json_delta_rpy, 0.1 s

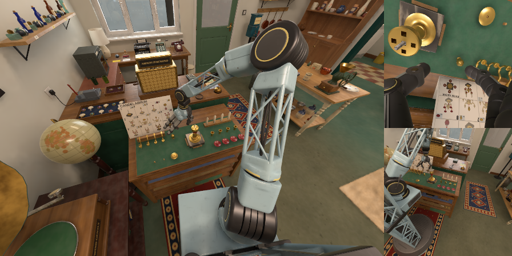R 653 172 217, 4 8 -100, -40 92 6, 65, tips 0 -46 176, 30 124 157, 0 43 178, -30 124 157. Base. Head -8 49. Camera 17 192 909, 65 -9 -75, -14 -99 0

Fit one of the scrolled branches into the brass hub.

{"arm": {"position": {"x": 1.3, "y": 25.5, "z": -3.6}, "rotation": {"roll": 1.1, "pitch": -0.2, "yaw": -0.9}, "grip": 0.32, "thumb": {"thumb_x": 0.0, "thumb_y": 3.7, "thumb_z": 0.0}, "middle": {"middle_x": 0.0, "middle_y": -3.4, "middle_z": 0.0}}}
